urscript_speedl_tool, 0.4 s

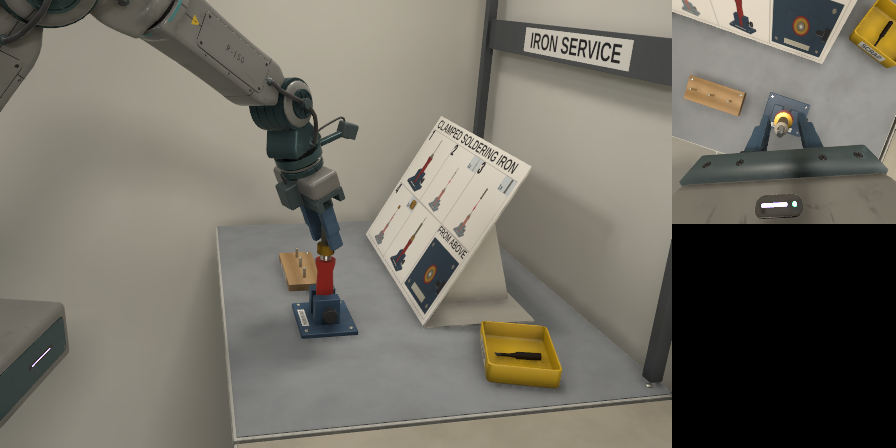R -4 356 948, 30 93 20, 56 0 -83, 38. Camera 504, 1 33 94, 100 -3 0

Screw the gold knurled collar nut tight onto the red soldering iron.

speedl(in_tool([-0.012, 0.000, 0.025, 0.01, 0.03, -0.03]), a=5)
rq_move(166)
